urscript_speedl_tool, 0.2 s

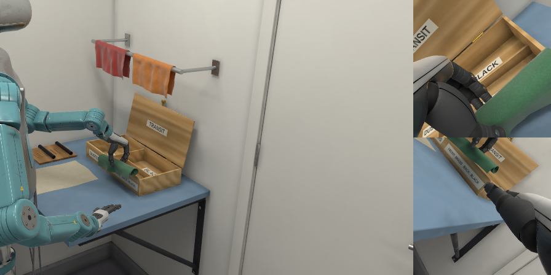R -270 856 1254, 13 91 39, 28 -42 87, 30, tips 56 104 75, 26 143 97, 4 154 102. L -289 761 1628, 0 100 0, -69 0 -72, 35, tips 15 -16 125, 22 -65 126, 5 -65 126. Base. Camera 1675, 3 36 93, 100 -9 0

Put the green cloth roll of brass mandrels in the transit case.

speedl(in_tool([0.000, 0.000, 0.000, 0.00, 0.00, 0.00]), a=5) # right
rq_move(176) # right
set_thumb([0.000, 0.000, 0.000]) # right
set_index([0.000, 0.000, 0.000]) # right
set_middle([0.000, 0.000, 0.000]) # right
speedl(in_tool([-0.030, -0.130, 0.002, -0.02, -0.02, 0.16]), a=5) # left
rq_move(203) # left
set_thumb([0.000, 0.000, 0.000]) # left
set_index([0.000, 0.000, 0.000]) # left
set_middle([0.000, 0.000, 0.000]) # left
set_base([0.000, 0.000, 0.00])
